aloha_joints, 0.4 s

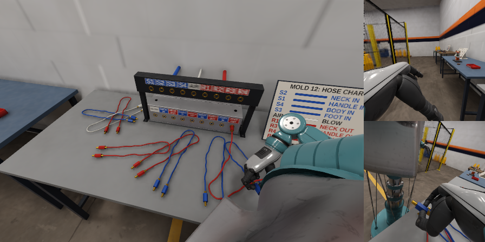R joints -50 34 51 122 105 -99 -58, 109 -370 969, -34 30 -89, 55 83 7, 4, tips 18 33 106, 18 59 108, 6 46 61. L joints -36 42 38 134 19 -48 86, 394 476 1064, 68 -21 -70, -52 -82 -25, 72, tips 15 12 123, 16 -106 124, 6 -44 74. Torso joints 386. Base. Head -42 42. Camera 106 -56 1449, 55 -50 -67, -67 -74 0
[-0.634, 0.740, 0.663, 2.343, 0.338, -0.841, 1.502, 0.75, 0.015, 0.012, 0.123, 0.016, -0.106, 0.124, 0.006, -0.044, 0.074, -0.867, 0.601, 0.892, 2.121, 1.834, -1.734, -1.009, 0.05, 0.018, 0.033, 0.106, 0.018, 0.059, 0.108, 0.006, 0.046, 0.061, 0.386, 0.000, 0.000, 0.000, -0.733, 0.735]

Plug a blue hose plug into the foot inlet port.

[-0.630, 0.743, 0.660, 2.336, 0.339, -0.839, 1.502, 0.75, 0.015, 0.012, 0.123, 0.016, -0.106, 0.124, 0.006, -0.044, 0.074, -0.865, 0.603, 0.890, 2.124, 1.833, -1.732, -1.003, 0.00, 0.018, 0.042, 0.101, 0.021, 0.047, 0.101, 0.006, 0.046, 0.062, 0.386, 0.015, 0.012, -0.020, -0.732, 0.734]
